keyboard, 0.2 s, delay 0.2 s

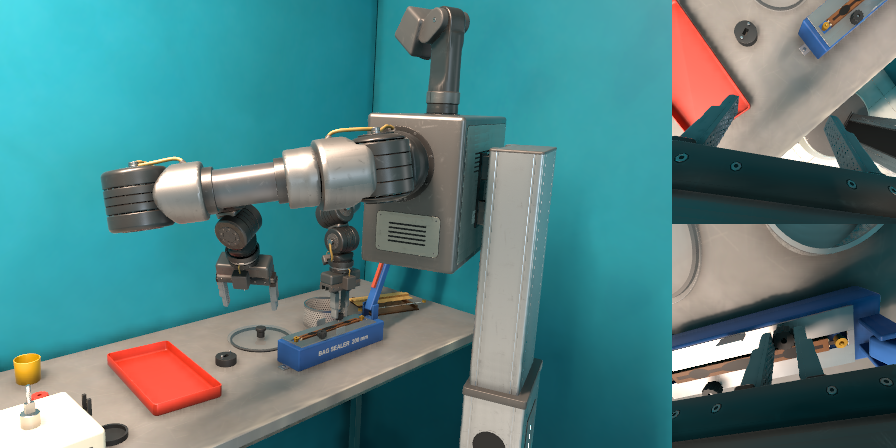R 30 566 1563, 0 100 0, 74 0 67, 23. L -171 426 1224, 5 90 43, 99 0 -13, 97. Base. Camera 656, 1 20 98, 100 -4 0

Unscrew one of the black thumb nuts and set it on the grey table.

R> q25 x23
